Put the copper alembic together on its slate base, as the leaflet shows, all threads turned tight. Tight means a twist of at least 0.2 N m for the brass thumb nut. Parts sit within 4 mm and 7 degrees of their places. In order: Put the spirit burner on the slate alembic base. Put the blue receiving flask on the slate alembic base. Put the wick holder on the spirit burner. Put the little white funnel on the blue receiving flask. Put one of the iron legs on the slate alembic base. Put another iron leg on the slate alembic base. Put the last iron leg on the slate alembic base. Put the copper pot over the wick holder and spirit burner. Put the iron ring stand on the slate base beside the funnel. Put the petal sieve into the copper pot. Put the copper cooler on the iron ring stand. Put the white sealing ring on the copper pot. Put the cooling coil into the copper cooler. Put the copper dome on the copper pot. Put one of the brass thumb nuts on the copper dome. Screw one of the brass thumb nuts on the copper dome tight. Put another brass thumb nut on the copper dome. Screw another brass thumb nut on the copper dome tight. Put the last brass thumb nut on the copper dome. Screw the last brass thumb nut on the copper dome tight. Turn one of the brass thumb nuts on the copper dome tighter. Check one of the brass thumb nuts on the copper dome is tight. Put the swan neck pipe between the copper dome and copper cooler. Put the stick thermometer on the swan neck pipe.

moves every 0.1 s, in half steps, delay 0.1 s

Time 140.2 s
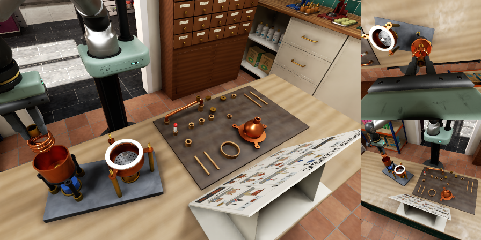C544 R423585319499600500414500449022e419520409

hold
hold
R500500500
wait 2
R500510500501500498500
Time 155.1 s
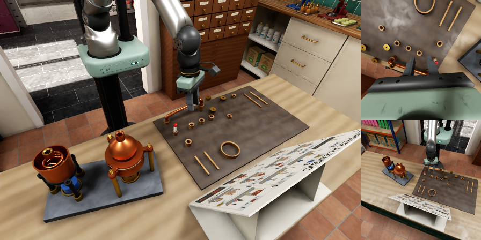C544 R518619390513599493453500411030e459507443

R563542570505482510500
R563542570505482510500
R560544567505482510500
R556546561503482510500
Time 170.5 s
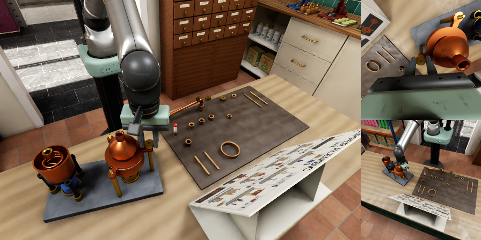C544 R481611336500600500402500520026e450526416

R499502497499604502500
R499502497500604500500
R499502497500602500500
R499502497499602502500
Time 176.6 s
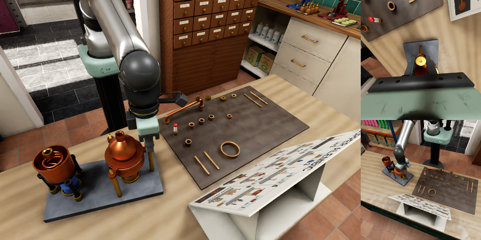C544 R481611336500600500505500400026e440526412

R501502498500604500500
R501502498500604500500
R501502498500604500500
R501502498500604500500
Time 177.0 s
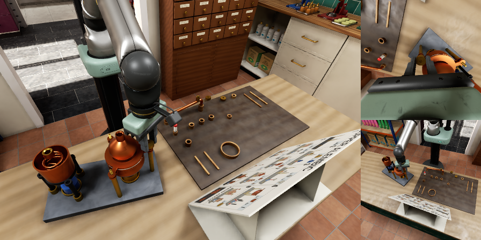C544 R481611336500600500431500428026e445525414

R501502498500604500500
R501502498500602500500
R499502497500604500500
R499502497500604500500
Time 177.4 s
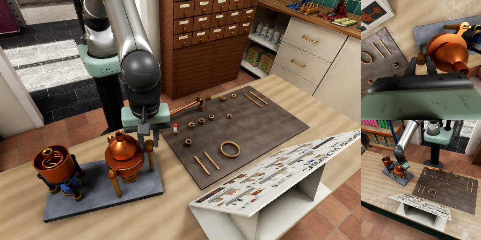C544 R481612336500600500400500499026e450526416

R499502497500604500500
R499502497500604500500
R499502497500604500500
R499502497499602502500
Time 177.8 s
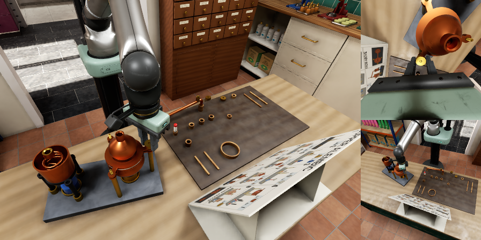C544 R481612336501600500431500572026e454528418

R499502497499602502500
R499502497500604500500
R498502499500604500500
R498502499499604502500
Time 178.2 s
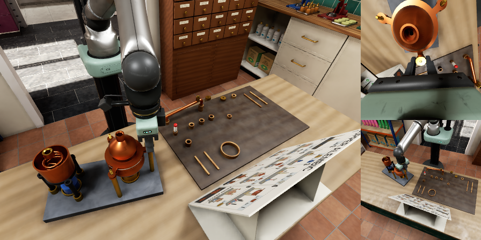C544 R481612336501600500503500600026e458529420

R498502499499604502500
R498502499500580500500
R498502499500538500500
hold
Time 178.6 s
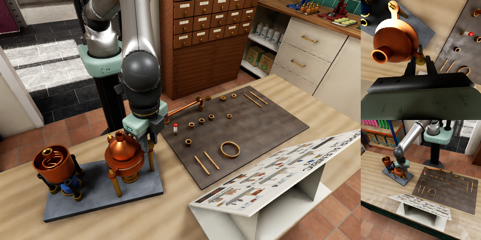C544 R481612336500600500564500577026e461531421

hold
R498502499500500500510
R498502499500500500508
hold
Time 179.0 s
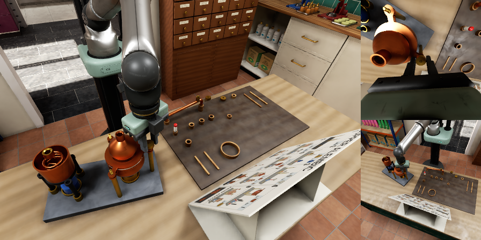C544 R481612336500600500565500576036e461531421

hold
R500500500500492500500
R500500500500454500500
R500500500500416500500
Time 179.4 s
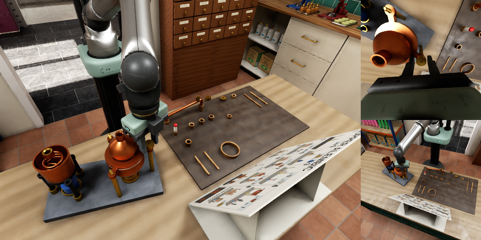C544 R481612335500600500559500581034e460530421

R500498500500400500500
R502498501500396500500e489492496
R500500500500396500500
R500502500500396500500
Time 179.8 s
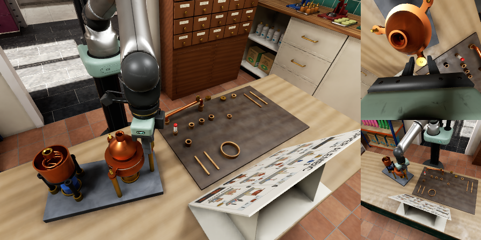C544 R481612336500600500486500599034e457529419

R500500500500396500500
R500498500500396500500
R500500500500398500500
R500500500500398500500
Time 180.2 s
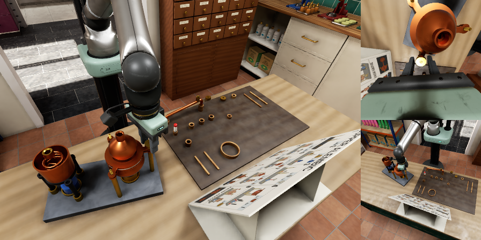C544 R481612335500600500419500558034e452527417

R500500500500396500500
R500500500500396500500
R500500500500398500500
R500500500500398500500
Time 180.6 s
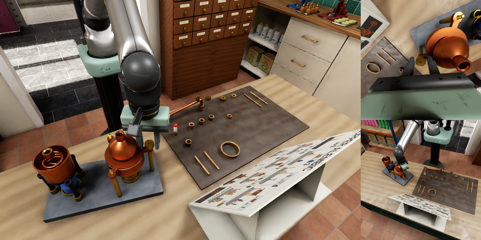C544 R481612335500600500400500492034e449526416

R500500500500396500500
R500500500500396500500
R500500500500396500500
R500500500500398500500
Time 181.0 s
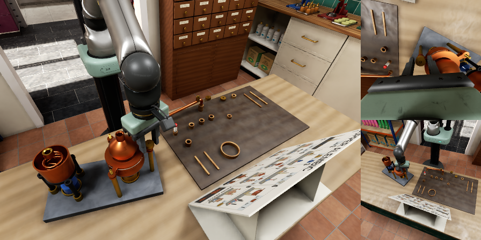C544 R481612336500600500445500416034e443526413

R500500500500398500500
R500500500500396500500
R500500500500396500500
R500500500500396500500
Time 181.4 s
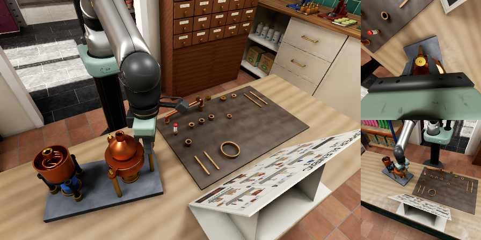C544 R481612335500600500522500402034e438526411

R500500500500396500500
R500500500500398500500
R500500500500398500500
R500500500500404500500
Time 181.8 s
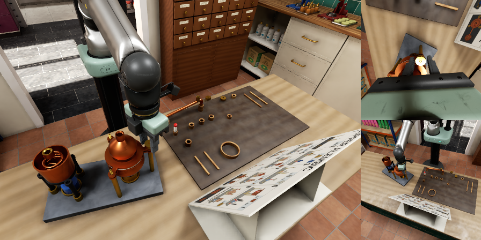C544 R481612335500600500586500448034e434527408

R498500499500440500500
hold
hold
hold
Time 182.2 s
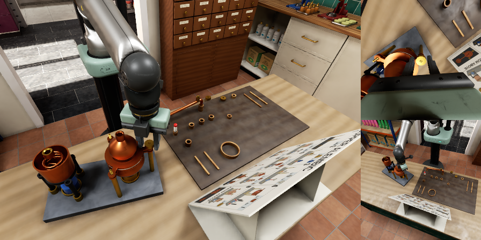C544 R481612335500600500598500482034e432528408

R500500500500500500466
hold
hold
hold
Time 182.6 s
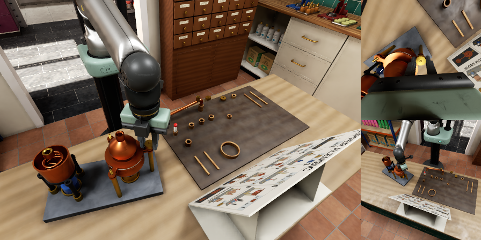C544 R481612335500600500598500483024e433528408

R499500502500524500500
R499500502500566500500
R500500500500592500500
R500500500500600500500
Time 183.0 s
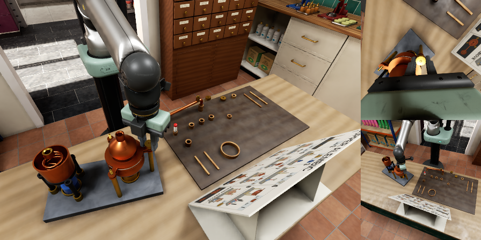C544 R481612335500600500582500443024e435527409

R502500501500602500500
R502500501500602500500
R502500501500600500500
R503500499500600500500
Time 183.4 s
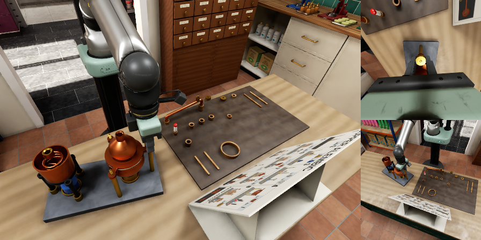C544 R481612336500600500518500402024e439526411

R503502499500602500500
R503502499500602500500
R503502497500600500500
R501502496500600500500
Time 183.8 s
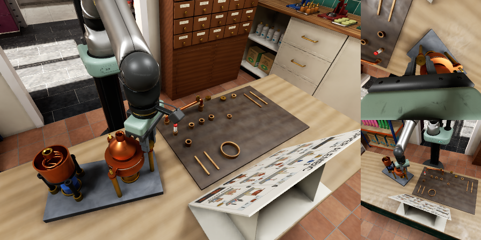C544 R481612336500600500443500418024e443525413

R501502496500602500500
R501502496500602500500
R501502496500600500500
R501502496500602500500
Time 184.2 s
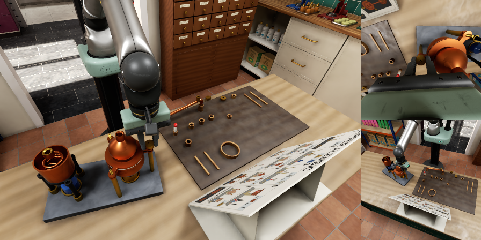C544 R481612336500600500402501482024e447526415

R500502496499602502500
R500502496499600502500e528510511
R500502496499600502500
R498502495499602502500
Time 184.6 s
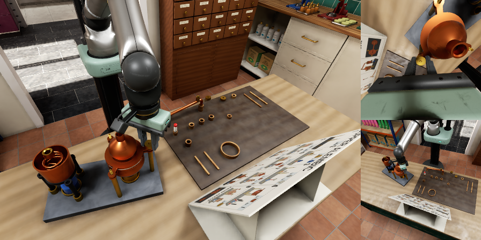C544 R481612336500600500418500557024e453527418

R497502497499602502500
R497502497499602502500
R497502497500600500500
R497502497500600500500
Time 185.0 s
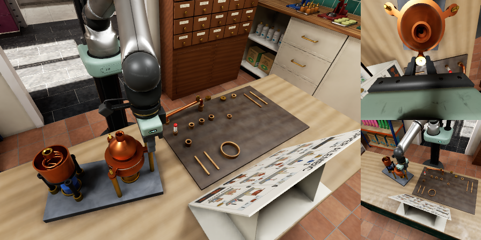C544 R481612336501600500482500598024e457529419

R496502499499578502500
R496502499499538502500
hold
hold
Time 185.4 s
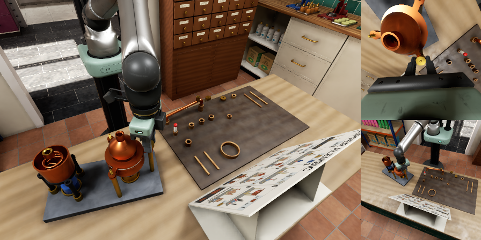C544 R481612336501600500518500598024e459529420

R496502499500498500510
hold
R500500500499492502500
R502500501499458502500
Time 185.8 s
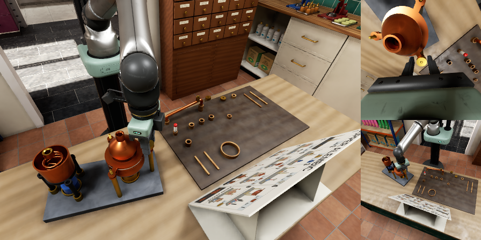C544 R481612335500600500516500599034e458529420

R500500500500420500500
R498500499500404500500
R500500500500402500500
R500500500500402500500
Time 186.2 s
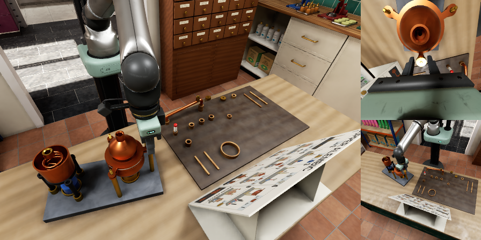C544 R481612335500600500450500587034e455528418

R500500500500402500500
R500500500500402500500
R500500500500402500500
R500500500500402500500
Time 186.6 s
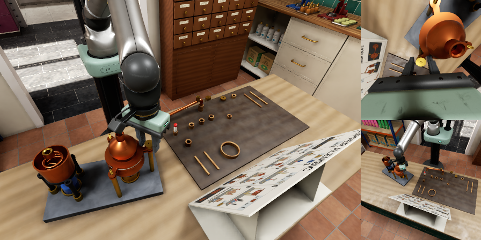C544 R481612335500600500404500528034e450526416

R500500500500402500500
R500500500500402500500
R500500500500402500500
R500498500500402500500
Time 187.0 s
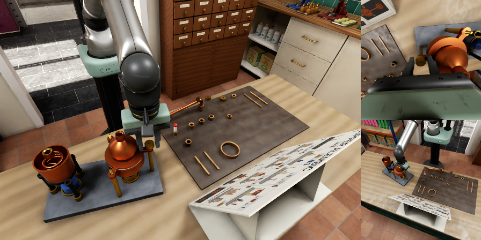C544 R481612335500600500411500454034e446526414

R500500500500402500500
R500500500500404500500
R500500500500404500500
R500500500500402500500
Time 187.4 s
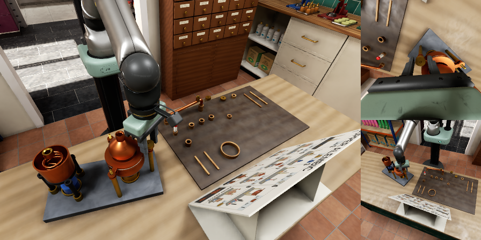C544 R481612335500600500467500406034e441526412

R500500500500402500500
R500500500500402500500
R500500500498402499500
R500500500498402499500
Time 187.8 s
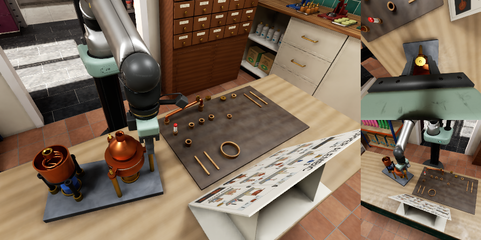C544 R481612335500600500542500409034e437526410

R500500500500410500500e491502496
R500502500500446500500
R502500501500482500500
hold
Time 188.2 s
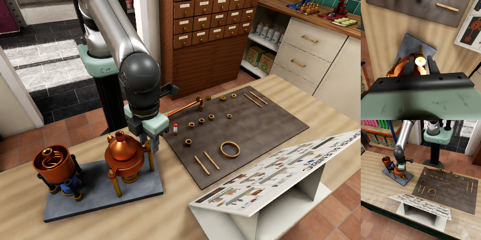C544 R481612336500600500576500436034e436527409

hold
R500502500500500500466
hold
hold
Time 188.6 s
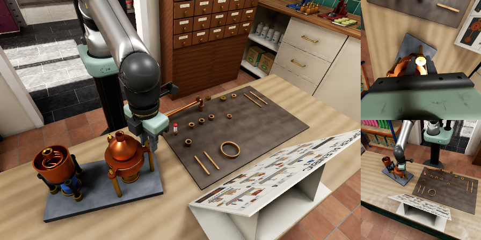C544 R481612336500600500576500436026e436527409

hold
R500500500500508500500
R500502500500542500500
R500502500500580500500
R500502500500596500500
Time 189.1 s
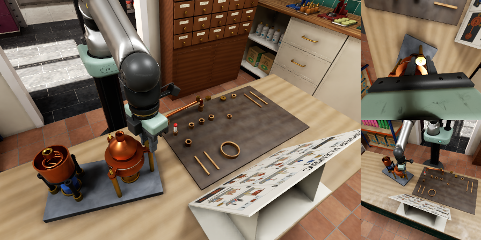C544 R481612336500600500560500420026e437526410

R501502498500598500500
R501502498500598500500
R501502498500600500500
R501502498500600500500
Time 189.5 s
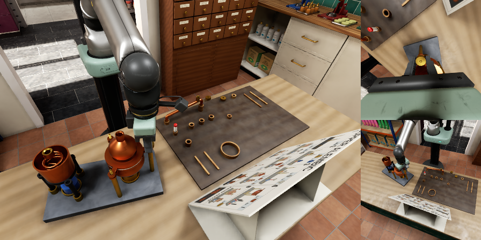C544 R481612336500600500488500401026e442525413

R501502498500598500500
R501502498500598500500
R501502498500600500500
R501502496500600500500
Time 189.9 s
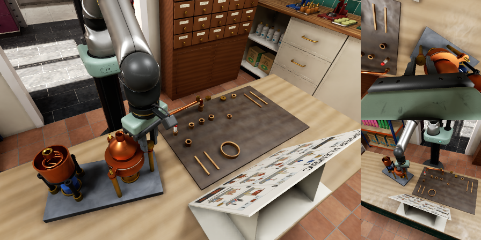C544 R481612336500600500422500437026e446525415

R501502496500598500500
R500502496500598500500
R499502497500598500500
R500502500500600500500
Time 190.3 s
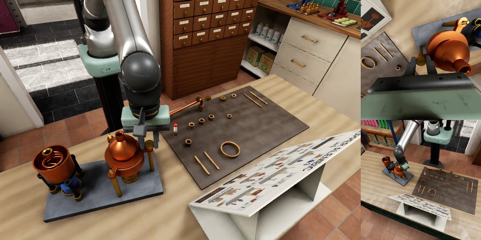C544 R481612335500600500400500508025e450527416

R500502500500600500500
R500502500500598500500
R500502500500598500500
R500502500500598500500
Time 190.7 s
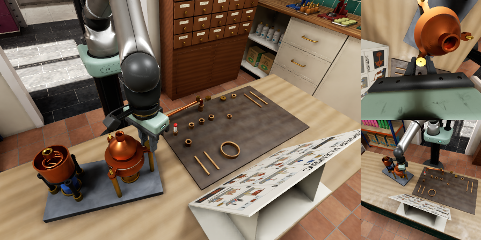C544 R481612336500600500434500575024e454528418

R500502500500598500500
R501502498500600500500
R501502498500600500500
R501502498500598500500
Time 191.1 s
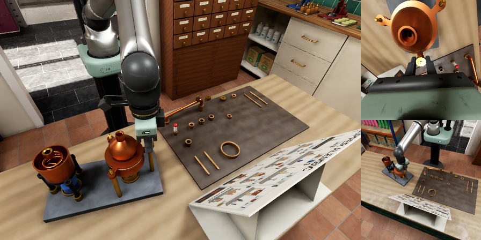C544 R481612336500600500505500600024e458529420

R501502498500592500500
R501502498500556500500
R501502498500518500500
hold
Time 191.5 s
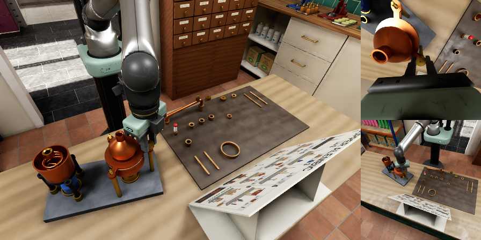C544 R481612336500600500555500583024e461530421

hold
R501502498500500500511
hold
R501502498500498500500
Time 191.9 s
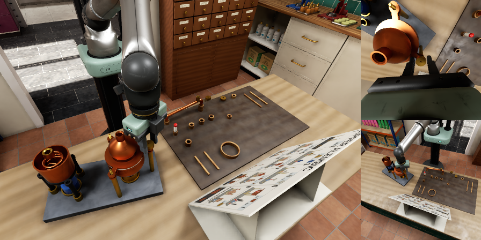C544 R481612336500600500556500583035e461531421

hold
R500490500
R500470500
R503450508500492500500
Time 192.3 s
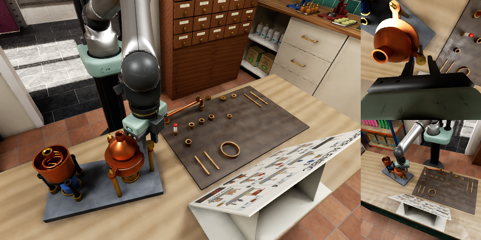C544 R481609336500600500556500583035e460530421

R511438526501482503500
R523454546502468505500
R533486563502452505500
R536508572503446508500
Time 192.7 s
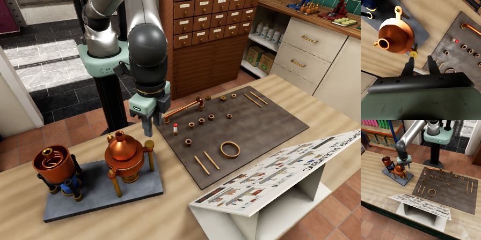C544 R486601345498600501533500594035e461521429

R537512575503444508500
R540514574502444507500e522474554
R538514573499446508500
R538512573499446508500
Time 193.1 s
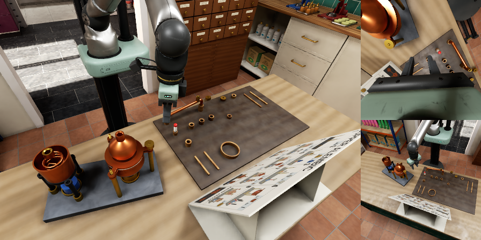C544 R494604362491600499491501600035e466515441

R536512572500444506500
R536514572499444508500
R539514571497446507500
R540514572495446507500
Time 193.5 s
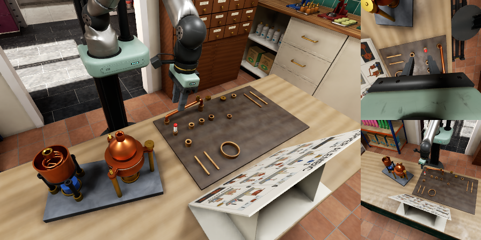C544 R503607378488599492450500586035e468509452

R539514571495444507500
R539512571496444505500
R540512572496446505500
R541512570494446504500
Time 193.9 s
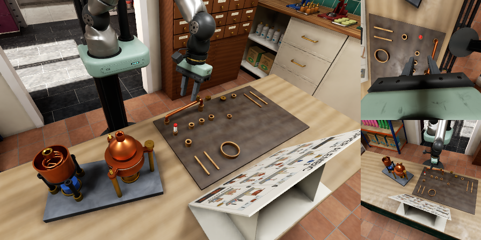C544 R511610394489598483418500557035e468505462

R543514571494444504500
R542514573495444502500
R542514573493446502500
R542512573493446502500
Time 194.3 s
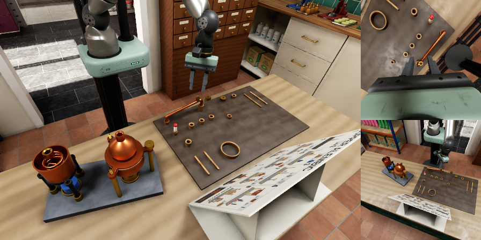C544 R521613410496597475401500517035e467502471

R543512571494444500500
R543514571494444500500
R542516573492446499500
R541530570493450497500
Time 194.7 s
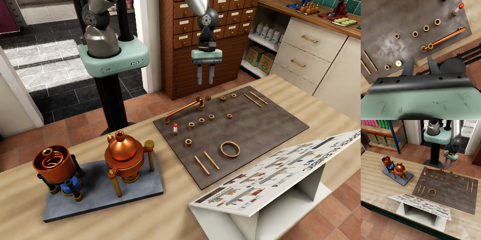C544 R530616426508595470403500474035e467500477

R537558560494456498500
R526580543496468499500
R516588526498480499500
R505576510
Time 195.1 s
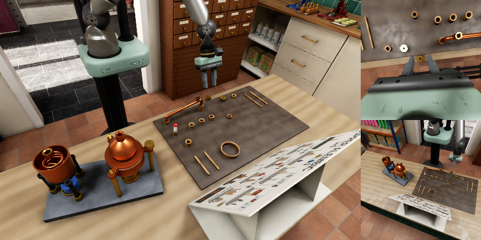C544 R537632436517594470413499450035e475507480

R501556503501498498500
R499530502
R498512499
R500502500
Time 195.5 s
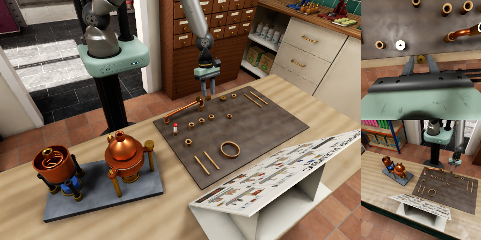C544 R537640436518594470414500449035e479512480

hold
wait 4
R500482500498500499500
R500468500494500498500
R500476500488500493500
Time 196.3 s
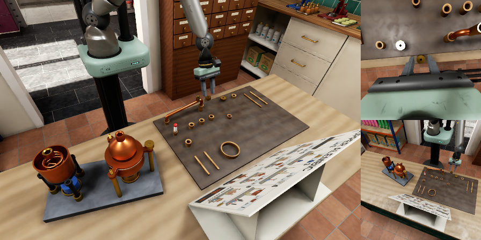C544 R537637437518593469414500449035e478510482

R501496498482500491500
R501524498482500491500
R501544498486500492500
R500544500491500496500
